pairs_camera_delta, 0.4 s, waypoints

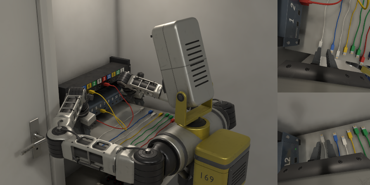R 5 48 1985, 33 52 79, 85 19 -48, 20. L -219 172 1615, 5 77 63, 83 32 -46, 18. Base. Camera 832, 0 -93 -37

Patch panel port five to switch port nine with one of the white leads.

R: position x=+0 y=+1 z=+0 rotation rx=+0.0 ry=-0.2 rz=-0.1 | L: position x=-14 y=+10 z=+2 rotation rx=-5.6 ry=-9.1 rz=-8.8 grip=-1 | base forward=+0 left=+0 turn_left=+0.0
